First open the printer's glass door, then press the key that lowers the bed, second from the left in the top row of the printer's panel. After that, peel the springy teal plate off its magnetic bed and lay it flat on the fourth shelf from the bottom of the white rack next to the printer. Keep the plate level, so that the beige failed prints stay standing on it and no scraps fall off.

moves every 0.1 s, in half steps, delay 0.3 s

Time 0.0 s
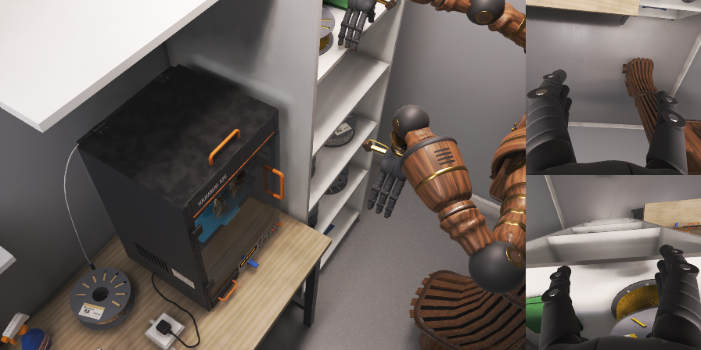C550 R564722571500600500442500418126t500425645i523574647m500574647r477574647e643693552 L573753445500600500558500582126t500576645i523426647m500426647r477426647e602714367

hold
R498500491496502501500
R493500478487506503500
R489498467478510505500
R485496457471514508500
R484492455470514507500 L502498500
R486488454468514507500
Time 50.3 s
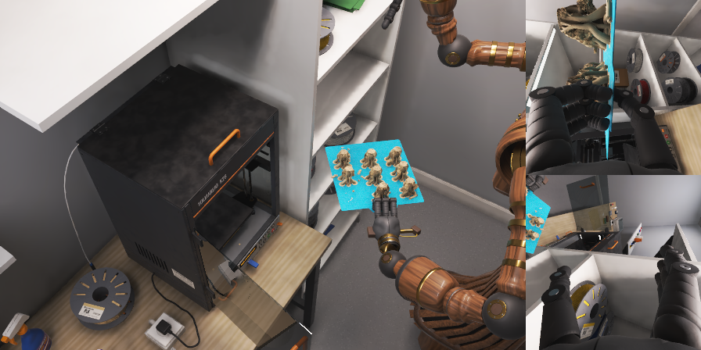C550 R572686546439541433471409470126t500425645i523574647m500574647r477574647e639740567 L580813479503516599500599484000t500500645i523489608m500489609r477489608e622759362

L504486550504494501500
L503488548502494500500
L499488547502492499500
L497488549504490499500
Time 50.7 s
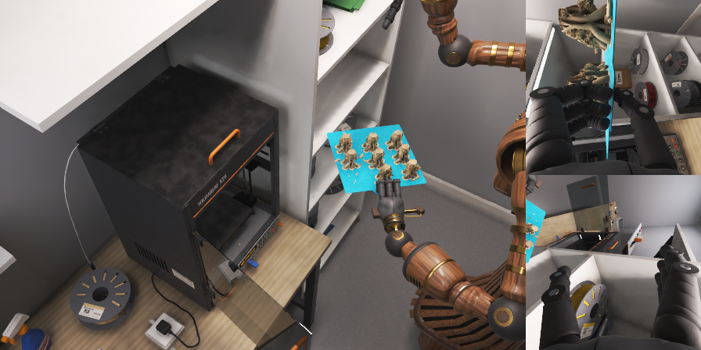C550 R573686545439541433471409470126t500425645i523574647m500574647r477574647e639740567 L583808492499516599500599484000t500501646i523489609m500489609r477489609e630774367

L494490552504490501500m500503497
L491490555502488500500r500502499
L486490558502486500500i500502500
L481492563504484501500
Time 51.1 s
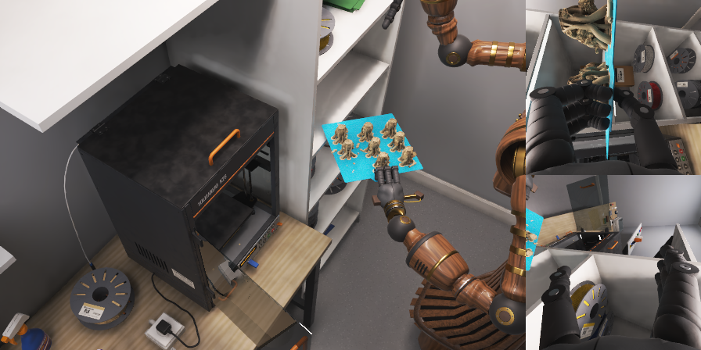C550 R573686545439541433471409470126t500425645i523574647m500574647r477574647e639740567 L582806502493516599502599485000t500501646i523489609m500489609r477489609e639789377

R504498499 L477492569504484501500
L473492572501482502500t500478486
L466494574501482502500
L460498575504482501500m500502497
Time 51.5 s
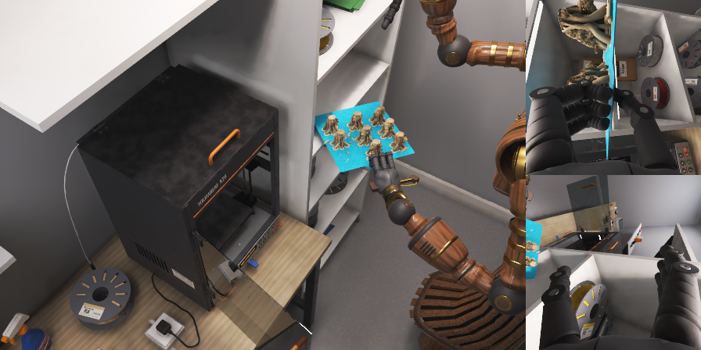C550 R572686545439541432471409470126t500425645i523574647m500574647r477574647e639740567 L578805515483516597503599485000t500501646i523489609m500489609r477489608e648804397

L454502571504484501500
L452502565502484500500
L451502558501484502500
L457502549503484503500
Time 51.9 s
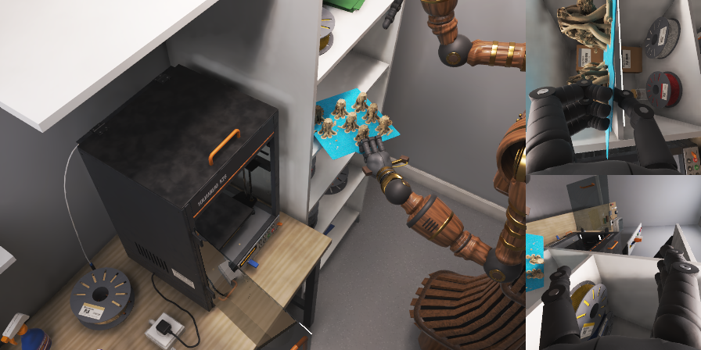C550 R573686546439541433471409470126t500425645i523574647m500574647r477574647e639740567 L571805532470516594505599485000t500501646i523489608m500489608r477489608e655814426

R503498497 L464502541504486501500
L473506528502490500500m500503498
L481510518500494502500
L489514510
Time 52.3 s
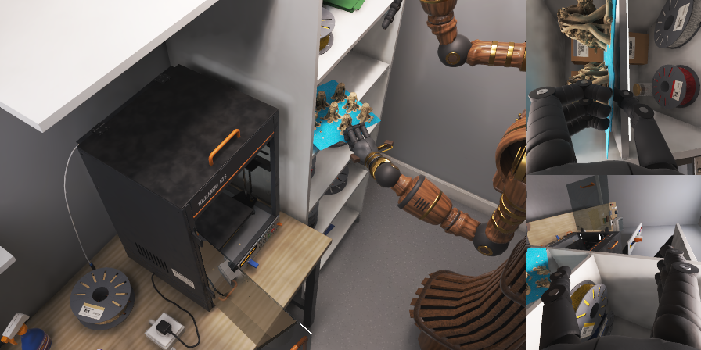C550 R573686546439541433471409470126t500425645i523574647m500574647r477574647e639740567 L560806546459516590506599486000t500500646i523488608m500489608r477489608e653814446

L495516503500498500500
L500514498498500500500m500503499
L502512499496500499500i500502500
L504510499493500496500
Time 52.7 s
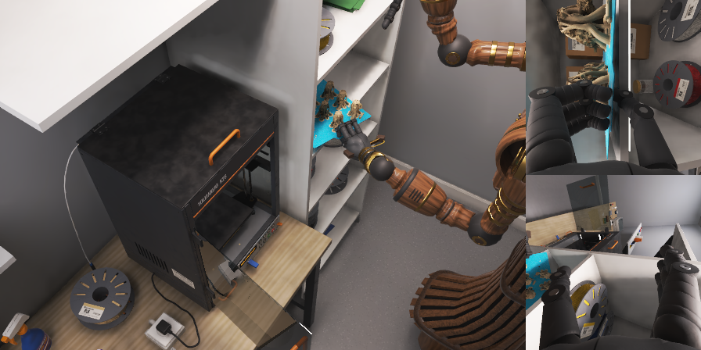C550 R572686546439541433471409471126t500425645i523574647m500574647r477574647e639740567 L555809551455517588508599485000t500500645i523488608m500489608r477489608e651813452

L505508497489500493500i500502500
L503506495485502492500t500481487
L503504495483502492500m500502500
L503502495485502492500t500484488r500501500
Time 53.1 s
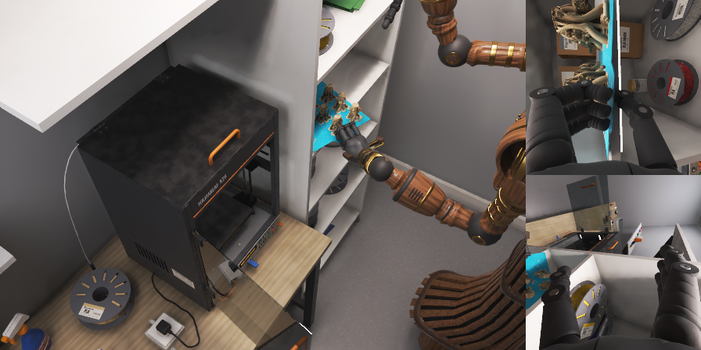C550 R573686546439541433471409470126t500425645i523574647m500574647r477574647e639740567 L555813551455523586511597480000t500498645i523489608m500489607r477489608e651813453

R505498497 L506500493487502495500t500485489m500501501
L508500494489504495500t500486490
L503498495491504496500t500487491r500500501
L499498496491502496500i500500501m500500502
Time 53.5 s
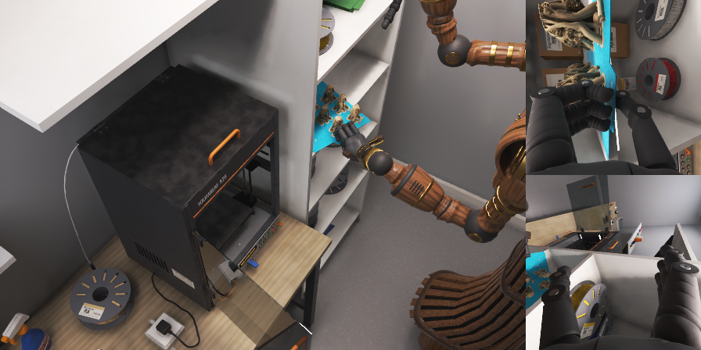C550 R573686546439541433471409471126t500425645i523574647m500574647r477574647e639740567 L555815550458537583517593467000t500494643i523490608m500490607r477490607e649813455

L501500496493502496500t500489492
L503498495493504496500i500500502m500499502r500499501
L505498495493502496500t500492494i500500502r500499502
Lm500499502
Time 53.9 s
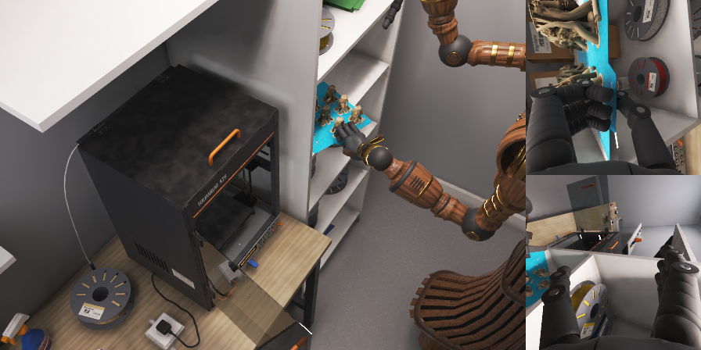C550 R573686546439541433471409470126t500425645i523574647m500574647r477574647e639740567 L556816549461546580520589459000t500492641i523490607m500490607r477490607e647812456

L502498499500502500500t500494495m500499502
L502498500t500495496i500499501
Lt500497497
Lt500498498
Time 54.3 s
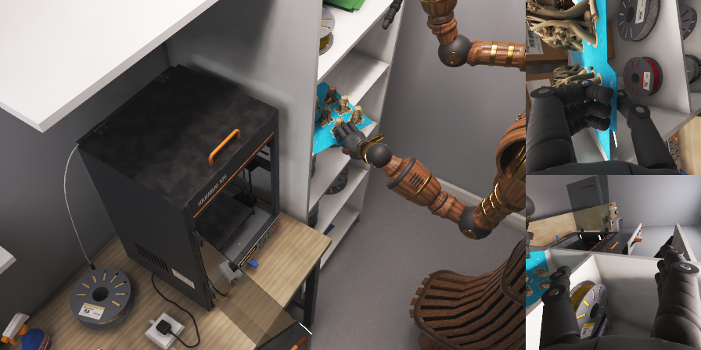C550 R573686546439541433471409470126t500425645i523574647m500574647r477574647e639740567 L556816548464551578522586454000t500491641i523489608m500489608r477489609e646812457

Lt500499498
Lt500500499i500500499
Lt500501500m500500499r500500499
Lt500503502
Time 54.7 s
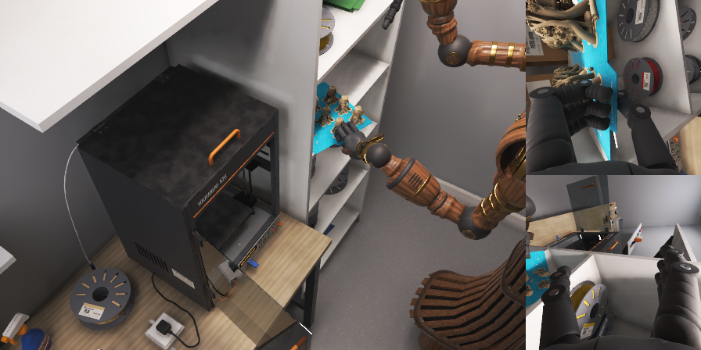C550 R573686546439541433471409470126t500425645i523574647m500574647r477574647e639740567 L556816548464551579521586454000t500492641i523489609m500489609r477489609e645812457

Lt500504502
Lt500504502
Lt500505503
hold
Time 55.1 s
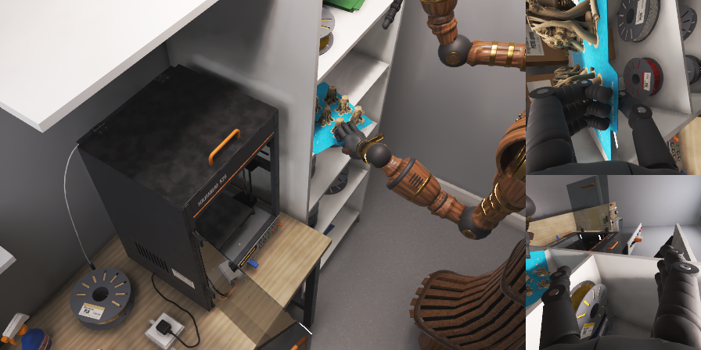C550 R573686546439541433471409470126t500425645i523574647m500574647r477574647e639740567 L556816548464550579521586454000t500494641i523489608m500489609r477489609e645812457

Lt500503502
hold
L503498495
L507500489
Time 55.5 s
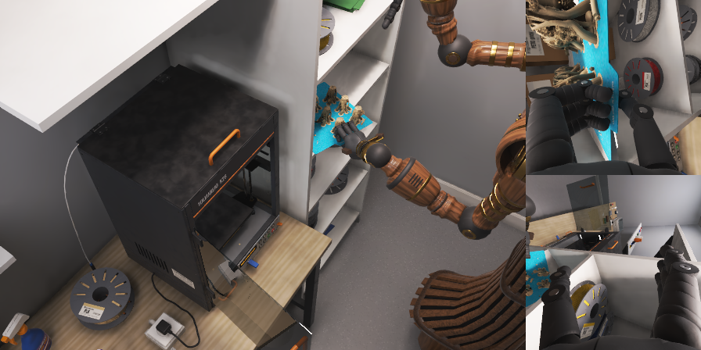C550 R573686546439541432471409470126t500425645i523574647m500574647r477574647e639740567 L556816548464550579521586454000t500498644i523489608m500489608r477489608e645812457

L512500484
L513500479
R500498498 L515498473
L519498465503500503500
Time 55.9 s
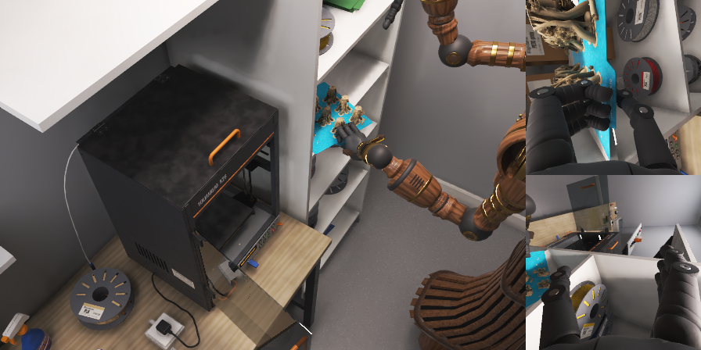C550 R573686545439541433471409470126t500425645i523574647m500574647r477574647e639740567 L557816547464550579521586454000t500499645i523489608m500489608r477489608e646812456

L519496461507500504500
L519498463509500504500
L515500471507500504500
L508502483
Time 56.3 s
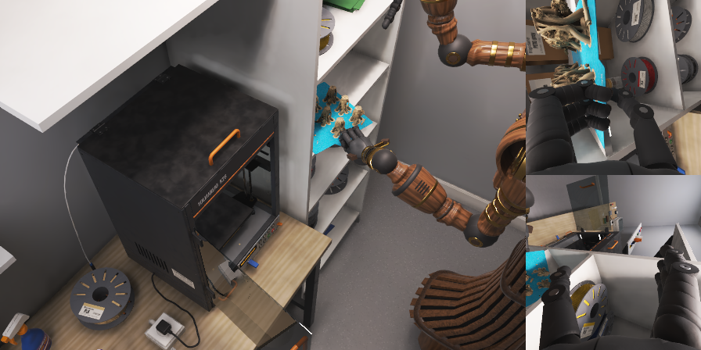C550 R573686546439541433471409471126t500425645i523574647m500574647r477574647e639740567 L560816541464549579520587455000t500499645i523489608m500489608r477489608e649814450

hold
hold
L511492505504504501500
L523486508506508501500
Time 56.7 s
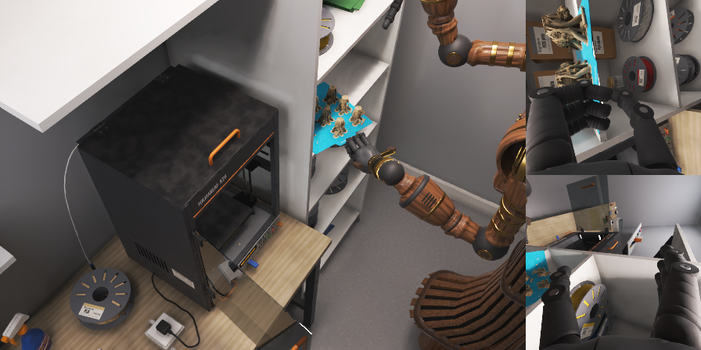C550 R573686545439541433471409470126t500425645i523574647m500574647r477574647e639740567 L563816535463545581518589459000t500499645i523489608m500489608r477489608e652814441

L527486506505510503500
L527488508505510503500
L514492511506508501500
L501494515506506501500
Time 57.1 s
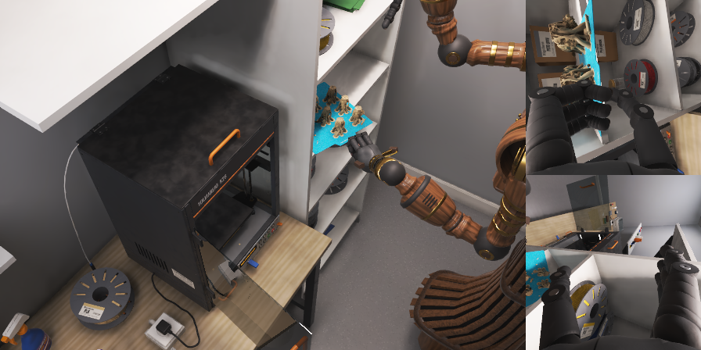C550 R573686546439541433471409470126t500425645i523574647m500574647r477574647e639740567 L566814536465543583517590461000t500499645i523489608m500489608r477489608e654814441

R502498499 L495496513504506501500
L493500513504506501500
L489502514506508501500
L488500516506508501500
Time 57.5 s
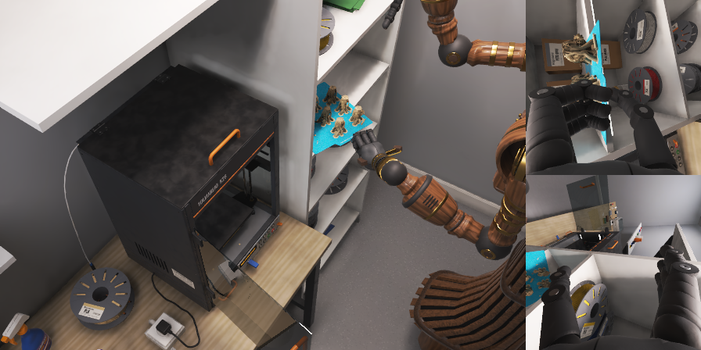C550 R573686546439541433471409471126t500425645i523574647m500574647r477574647e639740567 L569812539470539587513592464000t500499645i523489608m500489608r477489608e654814441

L489500520504506501500
L490498524
L492498527
L491500529500502500500
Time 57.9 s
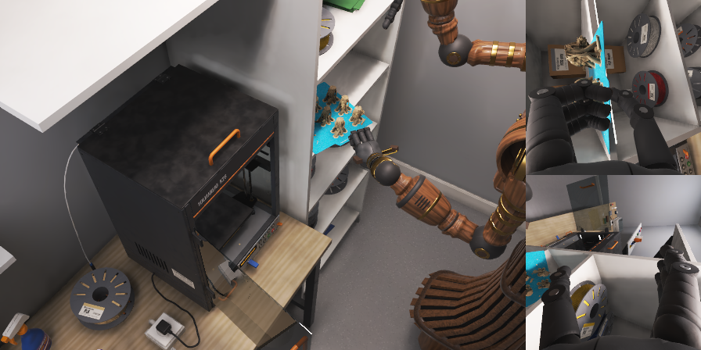C550 R573686545439541433471409470126t500425645i523574647m500574647r477574647e639740567 L567813542474535590510594466000t500499645i523489608m500489608r477489608e650814442

L488500532
L487500530
L487500528
R500500500 L489498528
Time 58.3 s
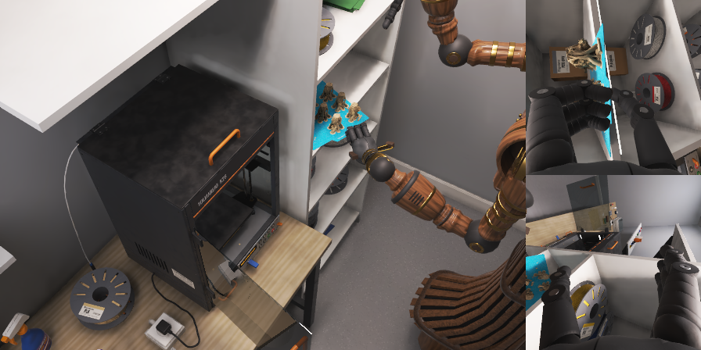C550 R573686545439541433471409470126t500425645i523574647m500574647r477574647e639740567 L565812547476534591509594467000t500500645i523489608m500489608r477489608e647814447

L489500530t500501501
L489500530
L489500528
L490500524498500500500
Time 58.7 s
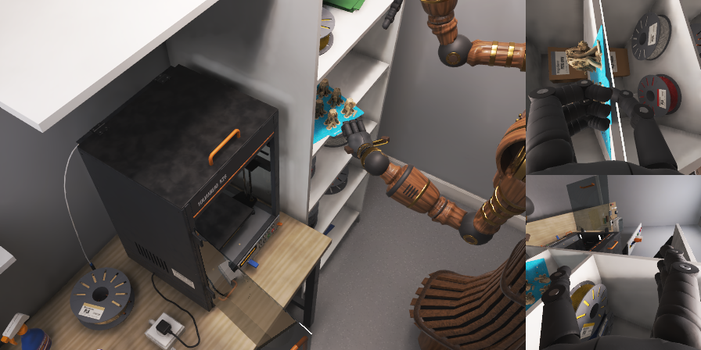C550 R573686545439541433471409470126t500425645i523574647m500574647r477574647e639740567 L562813554476534591509594467000t500500645i523489608m500489608r477489608e645813454

L494498515
hold
R502498500 Lt500499500
hold
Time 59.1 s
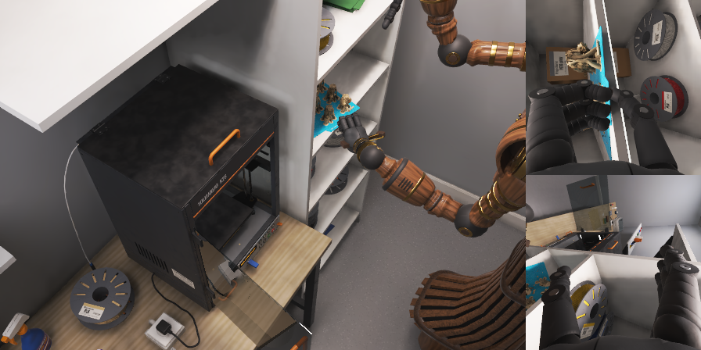C550 R573686545439541432471409470126t500425645i523574647m500574647r477574647e639740567 L560813559476535591509594466000t500501646i523489608m500489608r477489608e643811459

hold
L504500484500502500500t500499499
L505498468500504500500t500499499
L508498457500504500500
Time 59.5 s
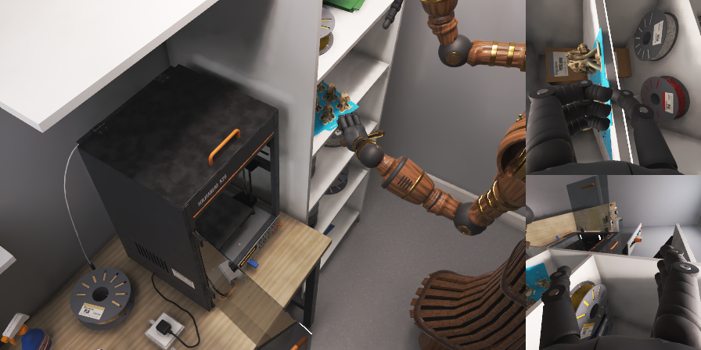C550 R573686545439541433471409470126t500425645i523574647m500574647r477574647e639740567 L560813560476535591509594466000t500501646i523489608m500489608r477489608e642811460

L512500451502504500500
L515500446
R500500500 L520500441504498501500
L529498431506494501500
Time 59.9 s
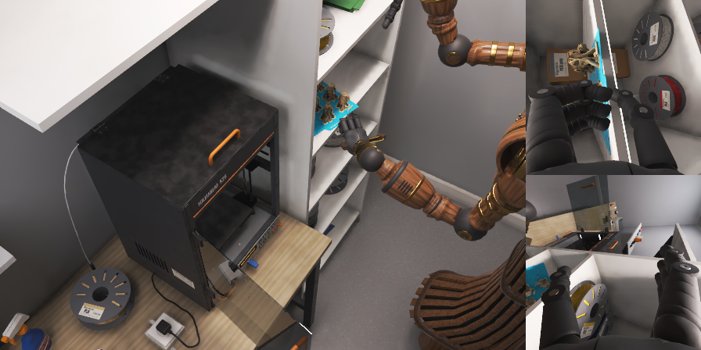C550 R573686546439541433471409471126t500425645i523574647m500574647r477574647e639740567 L561812555478535591508594466000t500500645i523489608m500489608r477489608e642812454

L537498422506492501500
L536500424505492503500
L532500434505494503500
L526498451504496501500
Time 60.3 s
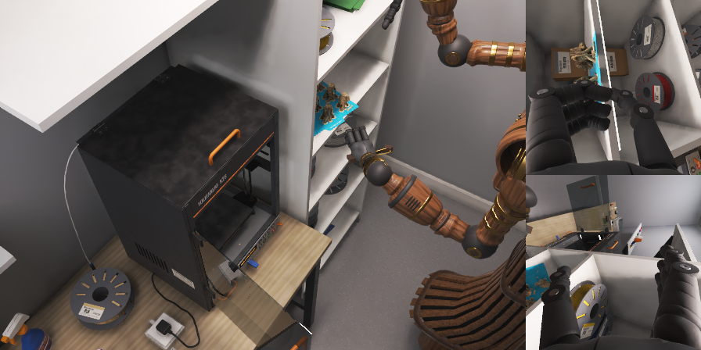C550 R572686546439541433471409470126t500425645i523574647m500574647r477574647e639740567 L565813542477532592508595469000t500499645i523489608m500489608r477489608e646814439

L519498465504496501500
L506500483
R498500501 L499502496
hold
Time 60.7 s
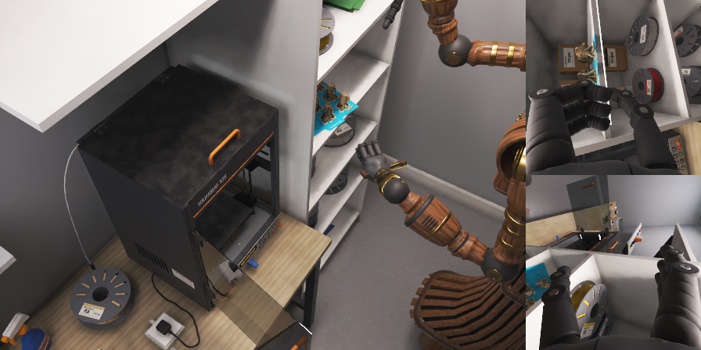C550 R573686545439541433471409470126t500425645i523574647m500574647r477574647e639740567 L572812527472529592508596472000t500499645i523489608m500489608r477489608e653813421

hold
Lt500501501i500500501r500500501
Lt500511504i500497511m500497511r500496511
Lt500536508i500480531m500480531r500480531
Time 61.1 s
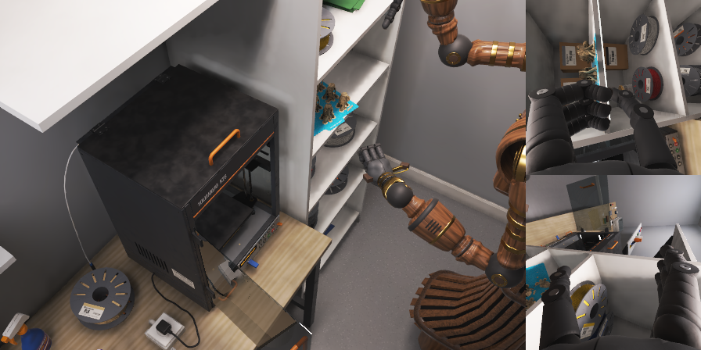C550 R572686546439541433471409470126t500425645i523574647m500574647r477574647e639740567 L573812525471528592508596473000t500499645i523489608m500489608r477489608e654812418

Lt500553506i500454538m500454538r500454538
R501500502 Lt500563498i500444526m500444526r500444526
Lt500550493i500459510m500459510r500459510
Lt500532492i500481500m500481500r500481500
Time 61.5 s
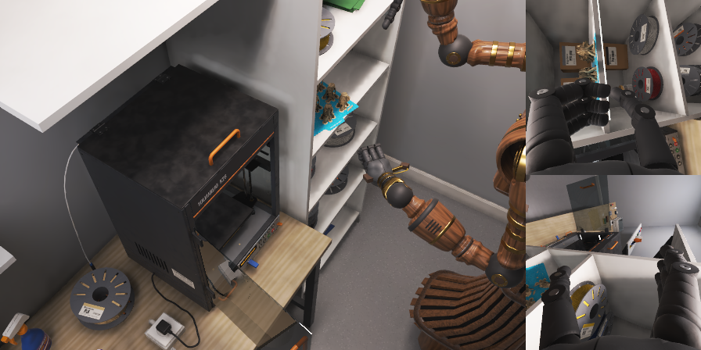C550 R573686545439541433471409470126t500425645i523574647m500574647r477574647e639740567 L573812525471528592508596473006t500509649i523485621m500485621r477485621e654812418

R502498499 L502498499500500500500t500516494i500491498m500491498r500491498
R501500502 L500500502
L499500504i500496499
hold
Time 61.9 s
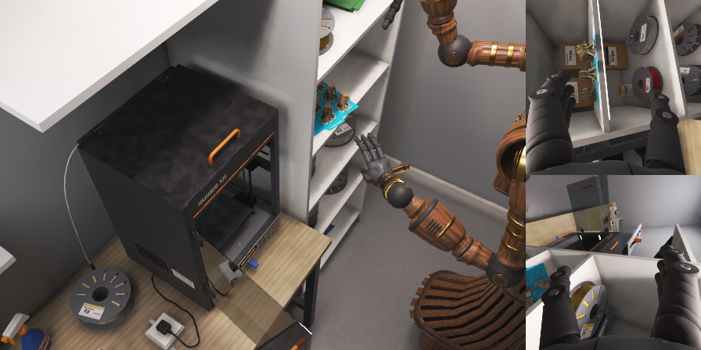C550 R573686545439541432471409470126t500425645i523574647m500574647r477574647e639740567 L573812525471528592508596473120t500569648i523431648m500431648r477431648e655812418

hold
hold
hold
hold
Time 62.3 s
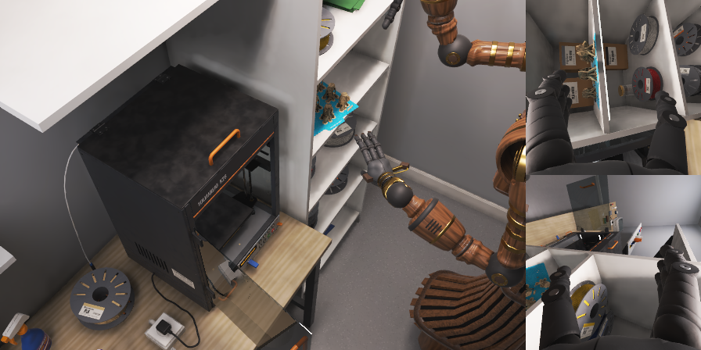C550 R573686546439541433471409470126t500425645i523574647m500574647r477574647e639740567 L573813525471528591508596473126t500575645i523426646m500427647r477427647e655812418

hold
hold
hold
hold
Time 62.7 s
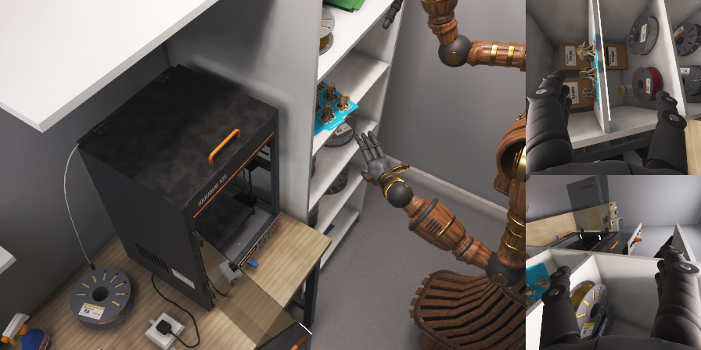C550 R573686546439541433471409470126t500425645i523574647m500574647r477574647e639740567 L573812525471528592508596473126t500575645i523426647m500427647r477426647e655812419

R503496495 L503498497
hold
L499500498
hold
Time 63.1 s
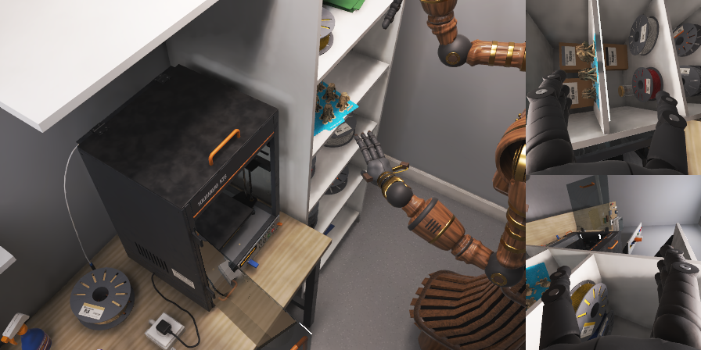C550 R573686546439541433471409471126t500425645i523574647m500574647r477574647e639740567 L573813526471528592508596473126t500575645i523426647m500427647r477426647e655812419

hold
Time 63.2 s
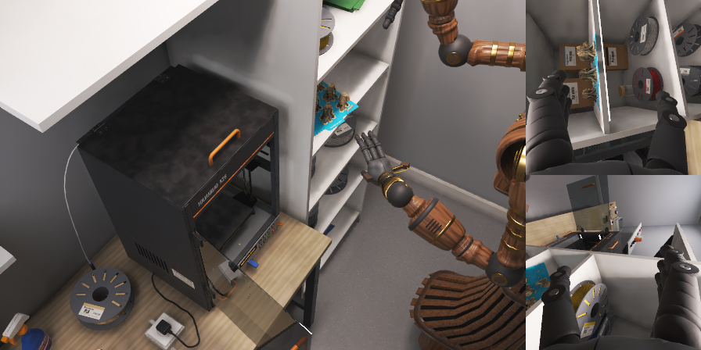C550 R573686546439541433471409471126t500425645i523574647m500574647r477574647e639740567 L573812525471528592508596473126t500575645i523426647m500427647r477426647e655812418

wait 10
R504498499 L502498499
R504500501 L502498500
L501500504
R499500504
hold
hold
hold
hold
hold
hold
L501498496
hold
L501500496
hold
hold
hold
hold
hold
hold
hold
L500498502
hold
hold
hold
hold
L503500497
R503498497 L503498497
R502498500 L502498500
L499500504
hold
R500500502 L500500502
hold
hold
hold
hold
hold
hold
R503498497
R501500496
R499500498
hold
hold
hold
R502498499
hold
hold
hold
hold
hold
R502500500
hold
hold
L502498499
hold
L499500504
hold
hold
hold
hold
hold
hold
hold
hold
L503498497
R503498495
L499500496
R498500500
hold
hold
hold
hold
L501498502
hold
L500500500
hold
hold
hold
hold
R502498499 L502498499
R502498499
R500500502
R499500504 L499500504
hold
hold
hold
hold
L501498496
R499500498
hold
hold
R504498499
L502500499
L500500500
hold
hold
hold
R502498499
hold
hold
hold
hold
hold
hold
hold
hold
L502498500
R501500504
hold
L500500502
hold
hold
hold
R500500498
L500500498
R502498499
hold
L500500498
hold
R498500500
done
